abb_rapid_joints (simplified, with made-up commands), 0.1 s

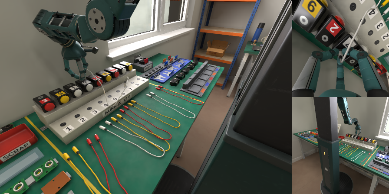R joints -11 29 63 -40 -88 -96, 551 20 148, 0 0 -100, -28 96 0, 10, tips 0 -13 151, 12 7 152, -12 7 150. Torso joints 830. Base. Camera -43 304 442, 48 -66 -58, -80 -60 2
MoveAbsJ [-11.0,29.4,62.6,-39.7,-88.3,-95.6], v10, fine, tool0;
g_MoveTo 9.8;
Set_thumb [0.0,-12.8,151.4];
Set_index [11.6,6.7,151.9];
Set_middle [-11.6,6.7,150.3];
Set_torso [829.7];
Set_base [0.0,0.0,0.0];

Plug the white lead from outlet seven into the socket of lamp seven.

MoveAbsJ [-11.3,30.2,61.0,-39.7,-87.8,-94.8], v80, fine, tool0;
g_MoveTo 5.9;
Set_thumb [0.0,-11.0,150.6];
Set_index [10.4,4.6,150.8];
Set_middle [-9.8,4.8,149.5];
Set_base [0.1,0.0,0.0];
